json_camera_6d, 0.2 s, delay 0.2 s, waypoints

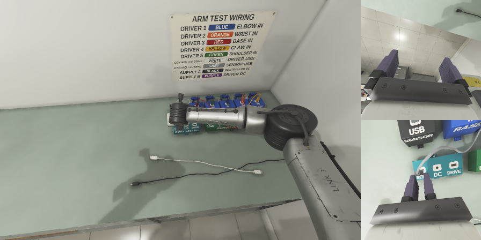R -12 10 691, -5 17 98, 99 -8 6, 16. L -386 149 206, 0 62 79, 98 -14 11, 94. Base. Head -10 52. Camera 1472, 0 -62 -79
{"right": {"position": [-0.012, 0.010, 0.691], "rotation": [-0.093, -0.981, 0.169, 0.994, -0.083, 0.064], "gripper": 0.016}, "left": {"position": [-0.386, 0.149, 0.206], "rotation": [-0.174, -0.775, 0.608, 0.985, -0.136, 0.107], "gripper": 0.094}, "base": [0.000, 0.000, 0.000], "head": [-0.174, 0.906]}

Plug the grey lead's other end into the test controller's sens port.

{"right": {"position": [-0.012, 0.013, 0.698], "rotation": [-0.094, -0.981, 0.167, 0.994, -0.085, 0.065], "gripper": 0.000}, "left": {"position": [-0.386, 0.149, 0.205], "rotation": [-0.174, -0.775, 0.608, 0.985, -0.137, 0.107], "gripper": 0.094}, "base": [0.001, 0.000, -0.001], "head": [-0.161, 0.907]}
